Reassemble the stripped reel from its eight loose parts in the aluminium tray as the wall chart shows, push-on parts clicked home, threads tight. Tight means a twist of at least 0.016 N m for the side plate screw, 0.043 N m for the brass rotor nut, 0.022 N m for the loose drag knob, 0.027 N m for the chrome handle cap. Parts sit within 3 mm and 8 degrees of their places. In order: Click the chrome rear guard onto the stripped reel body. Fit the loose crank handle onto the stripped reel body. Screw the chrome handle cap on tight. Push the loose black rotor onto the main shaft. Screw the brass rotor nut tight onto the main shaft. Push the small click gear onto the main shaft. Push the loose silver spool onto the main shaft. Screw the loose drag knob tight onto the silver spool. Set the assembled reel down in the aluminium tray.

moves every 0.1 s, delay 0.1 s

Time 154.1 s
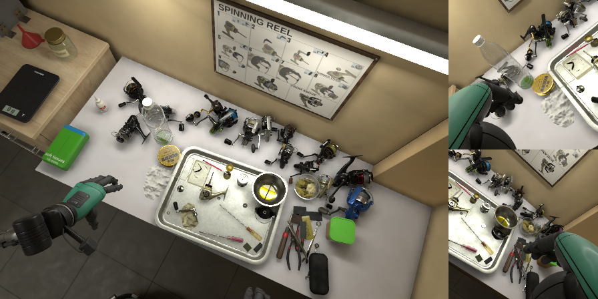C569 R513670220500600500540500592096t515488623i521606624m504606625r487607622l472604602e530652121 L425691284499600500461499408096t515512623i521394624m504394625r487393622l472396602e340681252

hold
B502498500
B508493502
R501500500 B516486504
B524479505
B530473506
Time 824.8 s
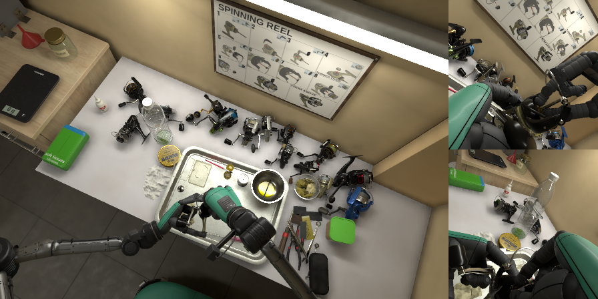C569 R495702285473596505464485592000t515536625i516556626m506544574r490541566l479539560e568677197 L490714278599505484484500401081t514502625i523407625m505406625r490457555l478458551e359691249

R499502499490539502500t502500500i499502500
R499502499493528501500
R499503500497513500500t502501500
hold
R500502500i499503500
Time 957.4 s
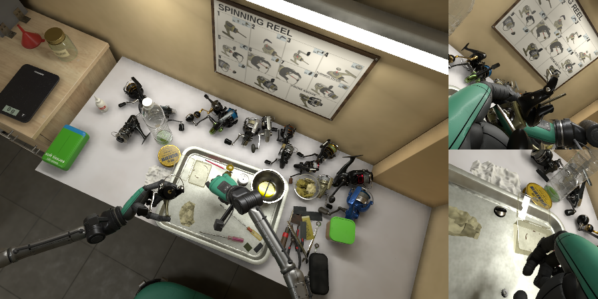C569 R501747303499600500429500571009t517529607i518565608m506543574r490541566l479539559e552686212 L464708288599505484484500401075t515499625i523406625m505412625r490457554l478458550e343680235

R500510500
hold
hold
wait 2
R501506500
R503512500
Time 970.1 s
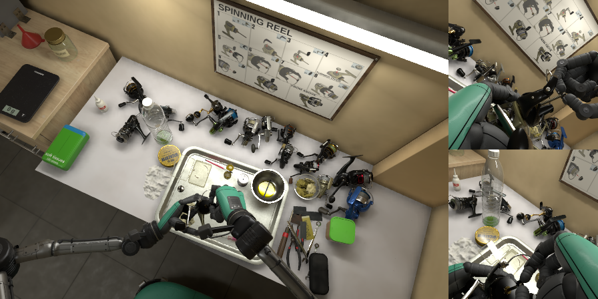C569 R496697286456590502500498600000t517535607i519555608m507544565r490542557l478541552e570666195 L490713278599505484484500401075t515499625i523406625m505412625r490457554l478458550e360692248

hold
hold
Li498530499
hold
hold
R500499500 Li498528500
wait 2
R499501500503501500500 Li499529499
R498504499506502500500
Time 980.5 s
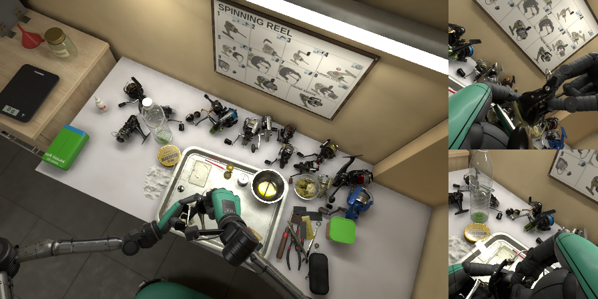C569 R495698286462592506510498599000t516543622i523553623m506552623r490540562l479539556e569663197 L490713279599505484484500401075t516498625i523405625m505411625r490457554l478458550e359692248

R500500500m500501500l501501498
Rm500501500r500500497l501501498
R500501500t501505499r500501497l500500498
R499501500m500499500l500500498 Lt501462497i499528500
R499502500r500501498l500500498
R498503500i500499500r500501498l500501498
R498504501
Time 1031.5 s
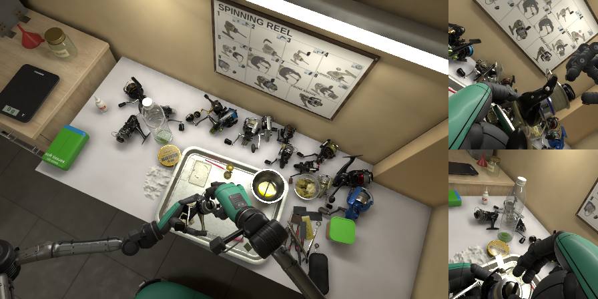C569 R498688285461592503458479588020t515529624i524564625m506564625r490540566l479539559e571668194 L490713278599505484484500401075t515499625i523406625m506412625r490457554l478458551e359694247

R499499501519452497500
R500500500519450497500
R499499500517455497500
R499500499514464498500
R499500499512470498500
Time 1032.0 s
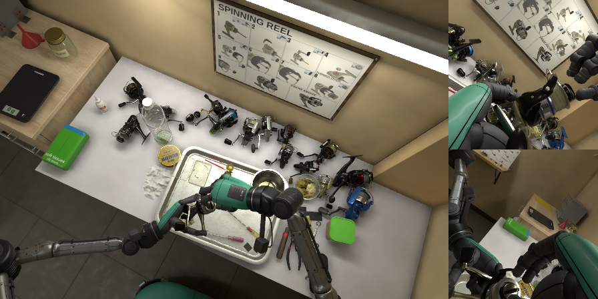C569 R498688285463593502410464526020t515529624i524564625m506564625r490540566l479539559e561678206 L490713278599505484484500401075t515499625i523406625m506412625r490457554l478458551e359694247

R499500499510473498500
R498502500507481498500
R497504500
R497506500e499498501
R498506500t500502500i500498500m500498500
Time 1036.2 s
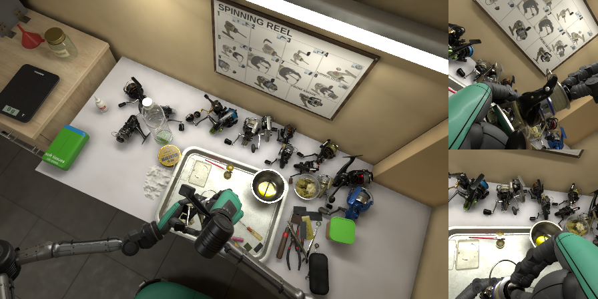C569 R497691285460591512581529552005t513536624i523555625m506559626r490542556l478542551e556655211 L490713278599505485485500401074t515499625i524406625m506412625r490457554l478458551e359694247

R497500499483542503500e467478520
R498500499488529502500
Re489488504
R499500498499503500500
hold
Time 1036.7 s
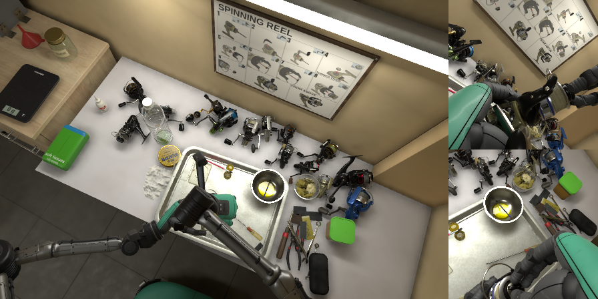C569 R497691285462592513593538503005t513536625i523555625m506559626r490542556l478542551e547649216 L489713278599505485485500401074t515499625i524406625m506412625r490457554l478458551e359694247

hold
Rt503513496i499495498m500492496l500500501
Rt502506498i500500499m500497498r500500503l501498502
Rt502497500i500506500m500503499r500499504l500499504
Rt501493500i500509500m500505499r500498505l501498505 Lt504462497i498528500m499508500
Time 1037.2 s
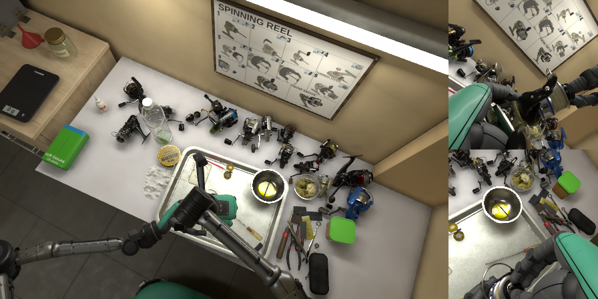C569 R497691285463592513593537502006t514537624i524556625m506560626r490542558l478540552e547649216 L489713278599505485485500401074t515499625i524406625m506412625r490457554l478458551e359694247

Rt501491500i500508500m500505499r500499503
Rt500491500r500500502l500500502
Rt500497500i500501500m500501500r500500502l500500502 Lt504461496i498530499
Rr500500502
Rt500501500r500500502
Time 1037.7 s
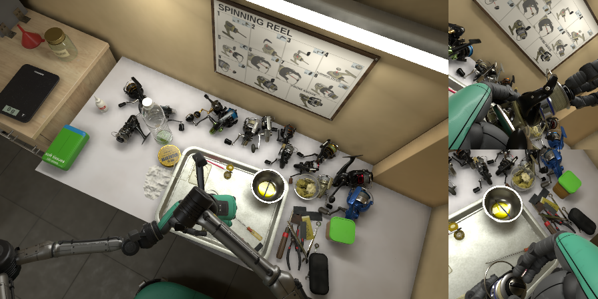C569 R496691285462592513593538502021t515528624i524564625m506565625r490541563l478539558e547649216 L490713278599505484484500401075t515499625i524406625m506412625r490457554l478458551e359694247

Rt500501500r500500502l501500502
R501496499 Li498529500
R503492499
R504490499503490499500r500499501e507487491
R504494499511470498500e521490480
R502497499517454497500e535505473
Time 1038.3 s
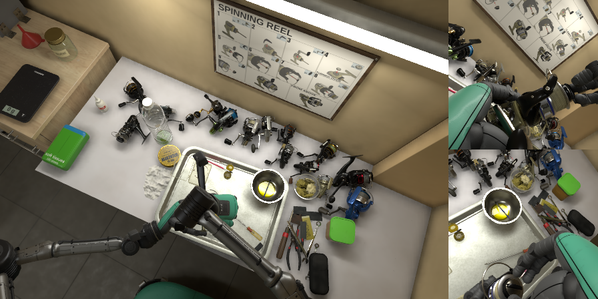C569 R497688285462592513592537512020t515529624i524564625m506565625r490540566l479539559e550645212 L490713278599505484484500401075t516499625i523406625m506412625r490457554l478458551e359694247

R501500499520447496500
R501500501520447496500
R500499501520448497500
R499499500519449497500e529523469
R500499500519450497500
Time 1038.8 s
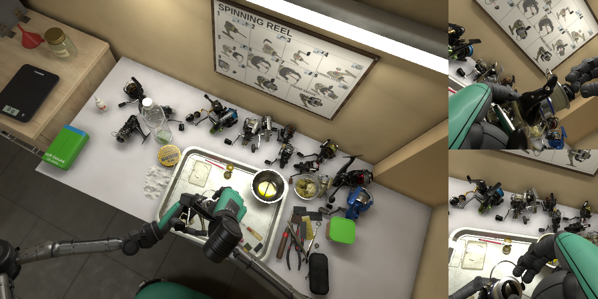C569 R498688285459591508547513588020t515529624i524564625m506565625r490540566l479539560e567656198 L490713278599505484484500401075t516499625i523406625m506412625r490457554l478458551e359694247

R500499500519451497500
R500499501519453498500
R500499501518454498500e505522494
R500499502518454498500e498529504
R499499501518454498500e491537514
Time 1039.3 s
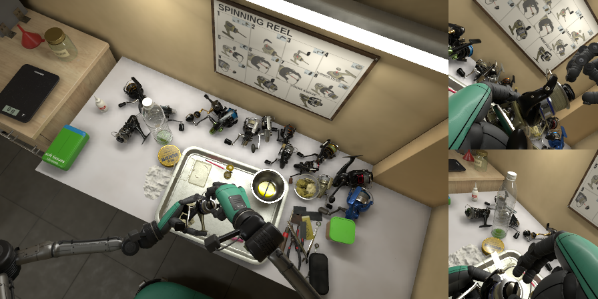C569 R498688285461592503467482593020t515529624i524564625m506565625r490540566l479539560e571667193 L490713278599505484484500401075t516499625i523406625m506412625r490457554l478458551e359694247

R499500501519452498500
R499500500519450497500
R499499500518455497500
R499500499514463497500
R499500499511469498500
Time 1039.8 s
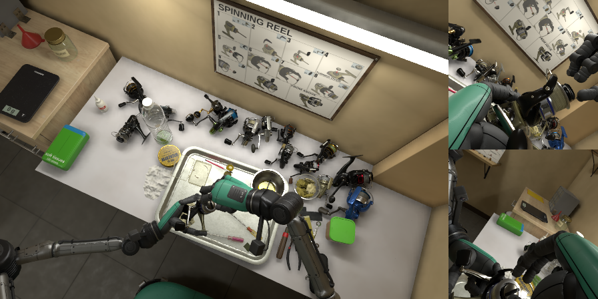C569 R498688285463593502412465533020t515529624i524564625m506565625r490540566l479539560e561678206 L490713278599505484484500401075t516499625i523406625m506412625r490457554l478458551e359694247

R499499500510472498500
R498501500507480498500
R498504500
R498506500501498499500
R497507500t500501500m500499500
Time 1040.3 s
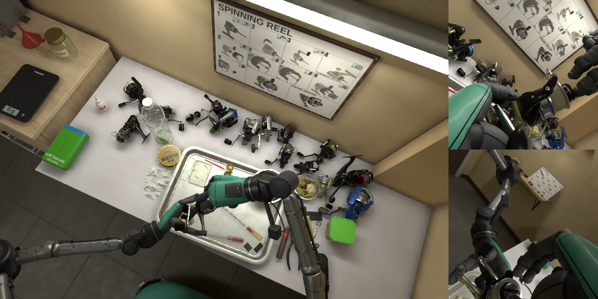C569 R497689285465594501406465498020t515529624i524564625m506565625r490540566l479539560e555678212 L490713278599505484484500401075t516499625i523406625m506412625r490457554l478458551e359694247

Rt500504500i500496500m500496500
Rt500504500m500496500
R500500500t500504500i500496500m500495500 Lt503462496i498530499
Rt500504500i500496500m500495500
R500500499t500504500i500496500m500495500
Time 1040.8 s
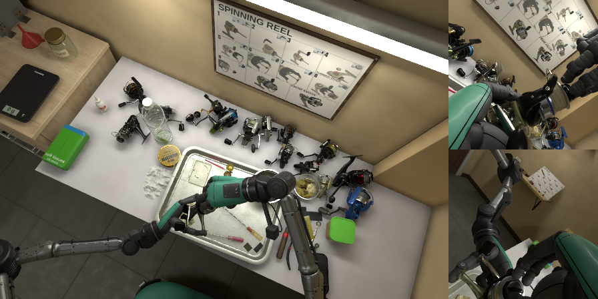C569 R497691285465594502406465498011t515533624i524560625m506560625r490540566l479539560e554678212 L490713278599505484484500401075t515499625i523406625m506412625r490457554l478458551e359694247

Rt500504500i500496500m500495500 Li498528500
Rt500499500i500496500m501500500
Ri500496500m500501499
Ri500495500 Li498530499
Rt500503500i500500499m500498500
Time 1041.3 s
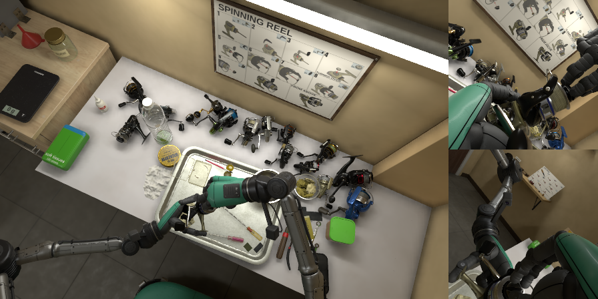C569 R497691285465594502406465498007t515534625i524554625m506558625r490540566l479539560e555678212 L490713278599505484484500401075t515499625i523406625m506412625r490457554l478458551e359694247

Rt500508498i499499499m500495499r500500499l500500499
Rt501513496i499497498m500493498r500500497l500500497 Li498528500
Rt501514495i499495498
Rr500500497
Rm499493496r500500497l501501498 Li498530499
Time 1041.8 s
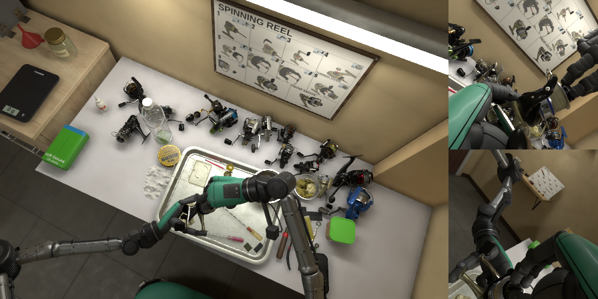C569 R497691285465594502406465498006t515534624i524554625m507558626r490540563l479539557e555678212 L490713278599505484484500401075t515499625i523406625m506412625r490457554l478458551e359694247

Rl501501498
Rr500500497l501501498
Rr500500497l500500498 Li498528500
hold
R500500500500501500500r500501498l500500498e502497498
R500500500495514501500e513500488 Li498530499
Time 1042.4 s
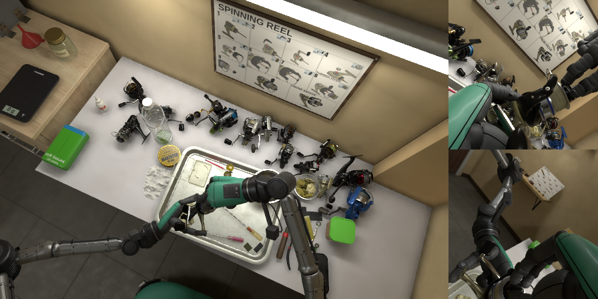C569 R497691285465594502406465498006t514535624i524554625m506558626r490540559l479540553e555678212 L490713278599505484484500401075t515498625i523406625m506412625r490457554l478458551e359694247

R500500500488531503500
R501500499484542504500r499501499l500501499
R501499499483545504500 Li498527500
R500499498483545504500e525487469
R500500499484544504500r500501499l500501499 Li498528500
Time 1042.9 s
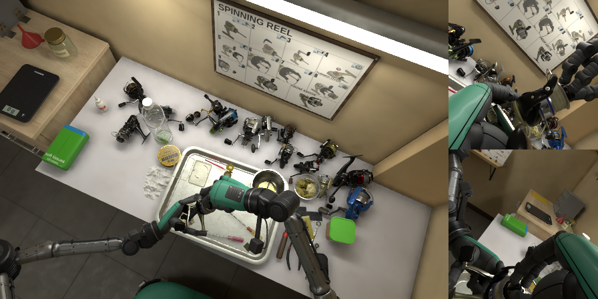C569 R497691285462593501424468557006t514535624i524554625m506558626r490541557l478541552e567677199 L490713278599505484484500401075t515499625i523406625m506412625r490457554l478458551e359694247

R500499499484543503500 Li498530499
R499500498484542503500
R499500498485541503500
R499500498485540503500
R499500499485540503500
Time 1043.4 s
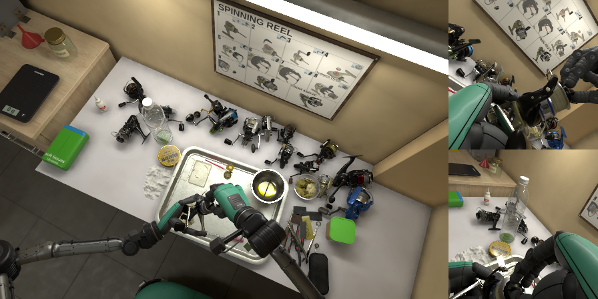C569 R497691285459591505485488598006t513535624i524554625m506559626r490542556l478542551e571667193 L490713278599505484484500401075t514499625i524406625m506412625r490457554l478458551e359694247

R499500499485540502500e490480515
R499500499484539502500
R499500499484539502500
R498500499484540502500
R498500498484541502500e475483527
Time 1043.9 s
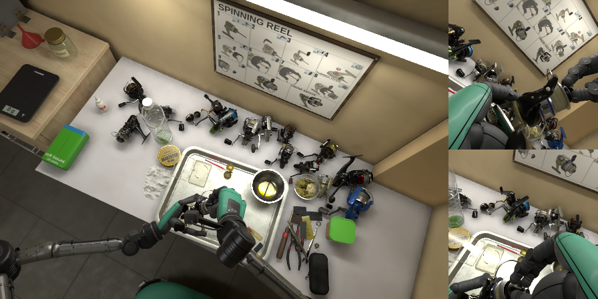C569 R497691285458590509550515585006t513535624i524554625m506559626r490542556l478542551e564659202 L490713278599505484484500401075t515499625i524406625m506412625r490457554l478458551e359694247

R498499498484542502500
R498499498483543502500
R497499499483543502500e466488527
R497500499483543503500e466482522 Lt505461497i497528500
R498499499488531502500
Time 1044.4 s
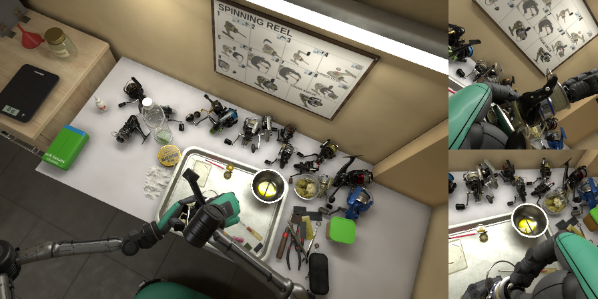C569 R497691285461591513591535524006t514536624i524554625m506559626r490542556l478542551e550652215 L490713278599505485485500401075t515499625i524406625m506412625r490457554l478458551e359694247

hold
R499500498 Li498530499
R499500498499500500500
hold
Li497528500
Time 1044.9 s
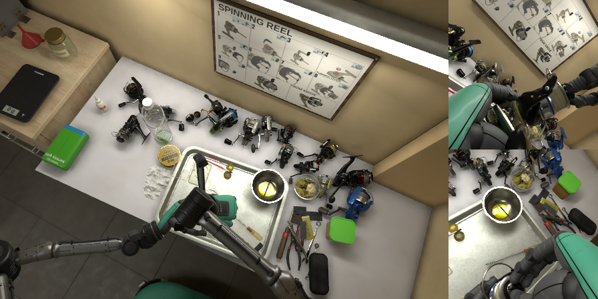C569 R497691285463592514593537502006t514536624i524554625m506559626r490542556l478542551e547650216 L490713278599505485484500401075t516499625i524406625m506412625r490457554l478458551e359694247

Rt502512496i498495498m500492497r500501500e498494500
Rt501506498i499500499m500496498r500499502l501498502
Rt501498500i500506500m500502499r500498506l501497504e499492498 Lt503461496i498530499
R499499498t500494500i501509500m500505499r500498509l501498507
R501497498t500492501i500509501m500505500l500499506e500491497
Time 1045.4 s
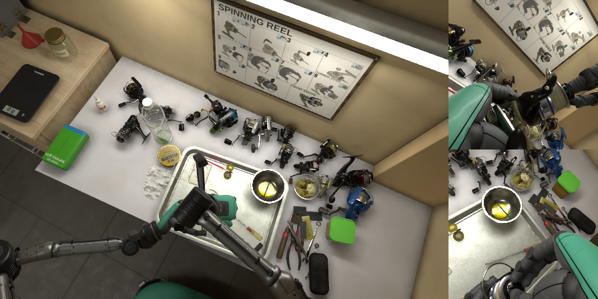C569 R497691285463592514593537502008t515536623i524558625m507561625r490541560l479540554e547648215 L490713278599505484484500401075t516499625i523406625m506412625r490457554l478458551e359694247

R503493498t500492501i500505500 Li498527500
R504489499503492499500t500497500m500501500r500500502l500500502
R503493500510472498500
R502498500517454497500t500501500 Li498529500
R502500500520447496500
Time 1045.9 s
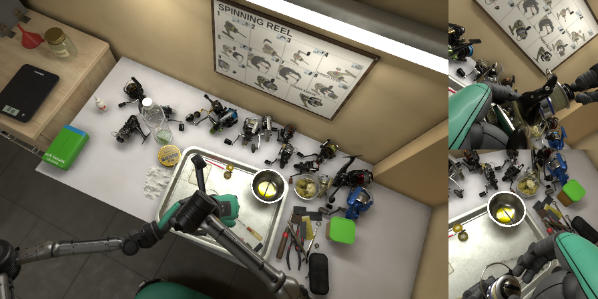C569 R498688285461591513590534527021t515529624i524565625m507564625r490540566l479539559e554647210 L490713278599505484484500401075t516499625i523406625m506412625r490457554l478458551e359694247

R501499499520447496500
R500499500520448496500 Li498530499
R499499500520449497500
R500500501519450497500
R500499501519451497500e517521478 Li498527500
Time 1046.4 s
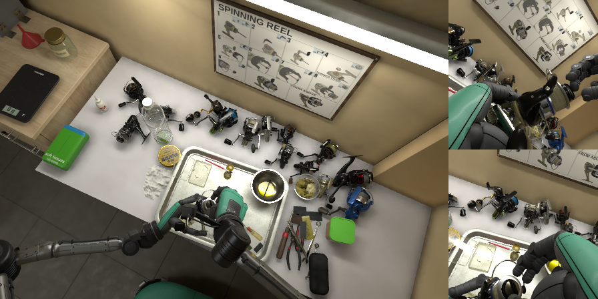C569 R498688285459591508532507594020t515529624i524565625m507564625r490540566l479539559e569658196 L490713278599505484484500401075t516499625i523406625m506412625r490457554l478458551e359694247

R500499501519453497500
R500499501518454497500
R500499501518454497500 Li498529500
R499499501518454498500e491538513
R500499501519452498500
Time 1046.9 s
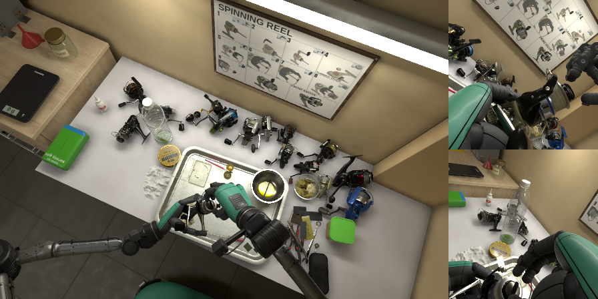C569 R498688285461592503454477586020t515529624i524565625m507564625r490540566l479539559e571671194 L490713278599505484484500401075t516499625i523406625m506412625r490457554l478458551e359694247

R500500500519449497500
R499500500518454497500
R498500500514463497500
R499499500512469497500
R499499499511471497500
